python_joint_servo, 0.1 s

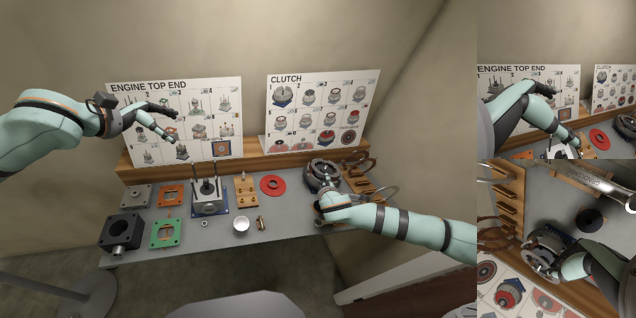R joints 22 68 -52 116 15 -78 -59, 477 -393 930, 92 -38 10, 10 -2 -100, 0, tips 14 35 105, 14 45 105, 5 38 53. L joints 58 65 -36 123 80 -61 108, 479 88 1195, 6 -78 -62, -100 -4 -4, 81, tips 13 10 103, 18 -89 104, 3 -89 105. Torso joints 315. Base. Camera 105 -13 1447, 69 -11 -71, -14 -99 1
right.servo_j([0.378, 1.182, -0.899, 2.023, 0.262, -1.367, -1.035])
right.gripper.move(0.000)
right.move_thumb(0.014, 0.035, 0.105)
right.move_index(0.014, 0.045, 0.105)
right.move_middle(0.005, 0.038, 0.053)
left.servo_j([1.005, 1.129, -0.622, 2.154, 1.399, -1.064, 1.885])
left.gripper.move(0.081)
left.move_thumb(0.013, 0.010, 0.103)
left.move_index(0.018, -0.089, 0.104)
left.move_middle(0.003, -0.089, 0.105)
torso.move(0.315)
base.move(0.000, 0.000, 0.000)

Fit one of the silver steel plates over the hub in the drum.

right.servo_j([0.373, 1.151, -0.917, 1.990, 0.217, -1.374, -1.034])
right.move_thumb(0.015, 0.045, 0.101)
right.move_index(0.016, 0.035, 0.101)
right.move_middle(0.005, 0.038, 0.052)
